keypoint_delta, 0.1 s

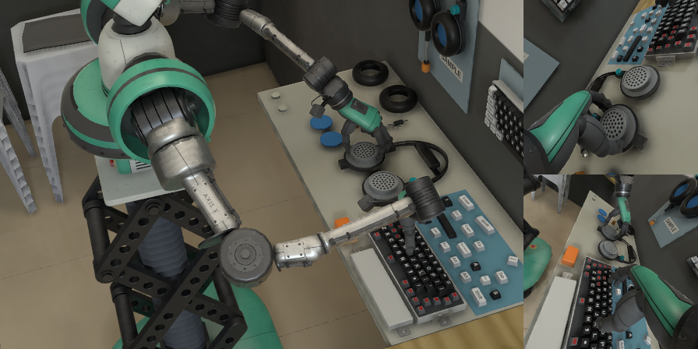R 195 1163 1104, 1 100 0, 6 0 100, 71, tips 15 4 124, 24 90 125, 6 90 125, -10 40 66, -21 39 59. L 139 1216 1428, 0 100 0, -95 0 31, 59, tips 14 -9 124, 24 -83 125, 7 -84 125, -10 -43 56, -22 -42 51. Base. Camera 1249, -6 66 75, 100 9 0

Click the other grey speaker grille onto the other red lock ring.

R500500500500501496500501505t500500500i500500500m500500500r500500500l501500499 L499500501495501501504501498t500502500i500498500m500498500r500500500l501501501 B500500500
